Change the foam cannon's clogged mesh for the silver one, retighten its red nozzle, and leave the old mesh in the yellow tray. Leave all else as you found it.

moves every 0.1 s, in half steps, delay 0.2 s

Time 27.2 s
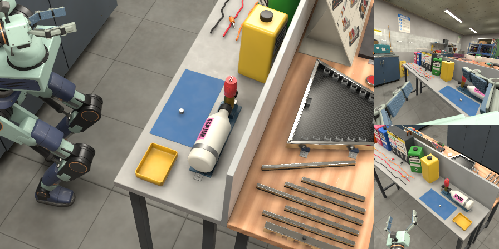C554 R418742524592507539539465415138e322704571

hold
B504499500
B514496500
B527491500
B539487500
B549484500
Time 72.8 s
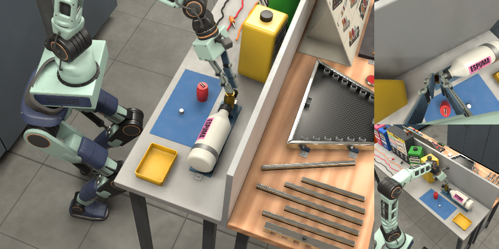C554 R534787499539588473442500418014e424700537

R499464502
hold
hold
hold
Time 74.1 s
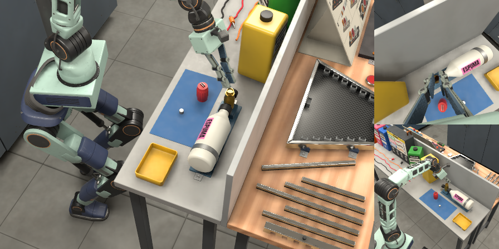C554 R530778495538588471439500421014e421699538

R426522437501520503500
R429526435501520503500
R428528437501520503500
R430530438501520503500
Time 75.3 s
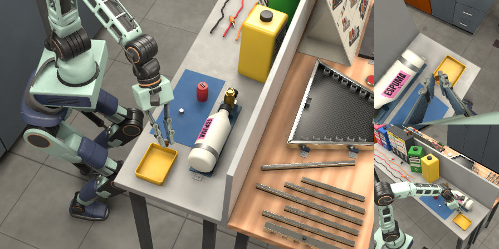C554 R485798454520590461411500455014e413698538

R487524489
hold
hold
R500498500
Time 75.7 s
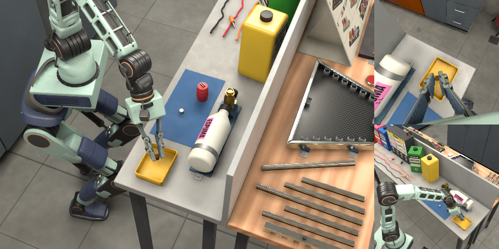C554 R479805449517590460408500462014e415699534

hold
R498506499
R497520501
R497532501
R498538499
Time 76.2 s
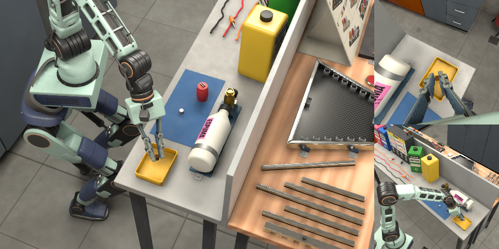C554 R479805449517590459408500462014e416699533

R498534499
R499522502
R499512502
hold
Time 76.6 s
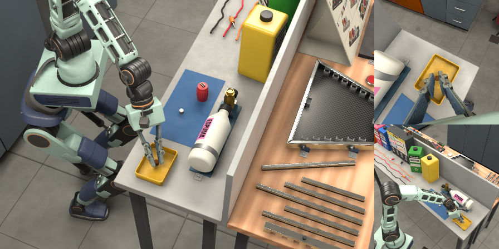C554 R479813449517590459408500462014e418700531

hold
R500504500501500503517
R500500500
R500482500
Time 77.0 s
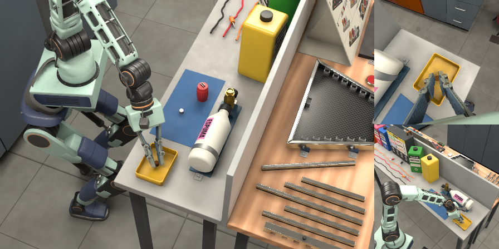C554 R479814449517589459408500462014e418700530

R500462504
R508450524501494498500
R520450549501486498500
R527466573498482499500
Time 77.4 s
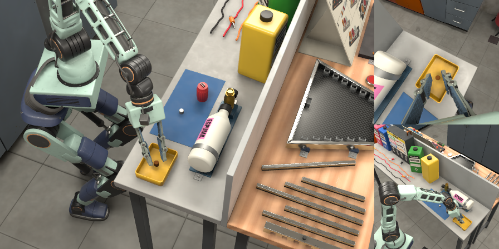C554 R479808450517590459408500461031e417699532

R536482589498478499500
R539494597498476499500
R540500595500476500500
R539504597500476500500
